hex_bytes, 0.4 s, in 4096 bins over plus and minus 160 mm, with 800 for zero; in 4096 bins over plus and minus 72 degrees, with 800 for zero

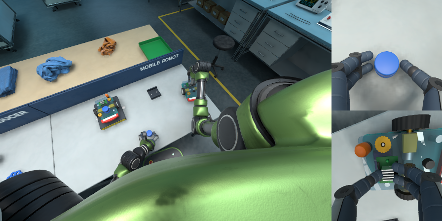R 197 704 586, -1 100 1, 25 1 -97, 14, tips 0 -14 144, 12 17 145, -12 17 145. L -113 746 183, -6 68 73, 100 0 8, 46, tips 0 32 145, 12 -31 146, -12 -31 146. Base. Camera 1634, 0 90 43, 100 0 0

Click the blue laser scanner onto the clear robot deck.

800800800800800800FF48008008008008008008008008007F680180D800800800BE08007C8801800848801800826807800800800
